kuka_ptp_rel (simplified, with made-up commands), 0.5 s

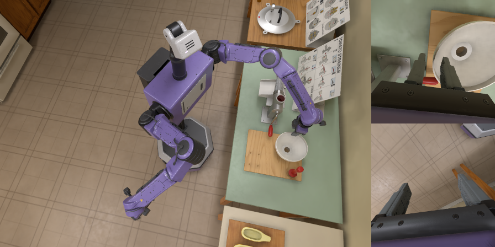R joints 121 0 -73 120 -132 72 50, 248 -568 168, 0 0 -100, 0 100 0, 94. L joints 110 19 36 58 -23 -78 -117, 643 240 131, -1 0 -100, 37 -93 0, 32. Torso joints 827. Base. Camera 486 -447 1378, -27 27 -93, 79 61 -5

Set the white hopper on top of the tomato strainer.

R: PTP_REL {A1 -0.03, A2 -0.04, A3 0.02, A4 -0.01, A5 0.01, A6 0.00, A7 0.05}
L: PTP_REL {A1 -1.60, A2 -0.42, A3 -0.17, A4 -0.92, A5 -0.42, A6 1.25, A7 -0.69}
